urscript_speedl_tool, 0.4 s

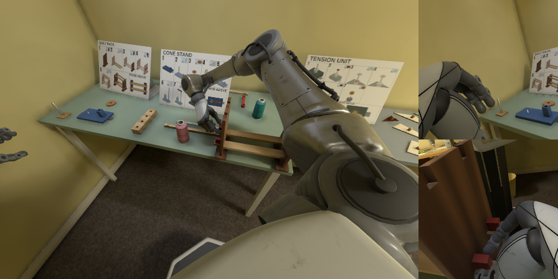R 49 441 480, 71 70 -13, -26 8 -96, 12, tips 15 31 134, 17 71 136, 7 47 80, -11 44 71. L -553 311 268, -7 73 68, 59 58 -56, 45, tips 14 -20 134, 25 -81 135, 7 -81 135, -11 -82 132. Base. Head -30 47. Camera 515, 0 73 68, 100 0 0

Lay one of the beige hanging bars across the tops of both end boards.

speedl(in_tool([-0.001, -0.004, -0.044, 0.00, 0.00, 0.00]), a=5) # right
rq_move(225) # right
set_thumb([0.000, 0.000, 0.000]) # right
set_index([0.000, 0.000, 0.000]) # right
set_middle([0.000, 0.000, 0.000]) # right
set_ring([0.000, 0.000, 0.000]) # right
speedl(in_tool([0.002, 0.000, 0.000, 0.00, 0.00, 0.00]), a=5) # left
rq_move(143) # left
set_thumb([0.000, 0.000, 0.000]) # left
set_index([0.000, 0.000, 0.000]) # left
set_middle([0.000, 0.000, 0.000]) # left
set_ring([0.000, 0.000, 0.000]) # left
set_base([0.000, 0.000, 0.000])
set_head([0.00, 0.00])
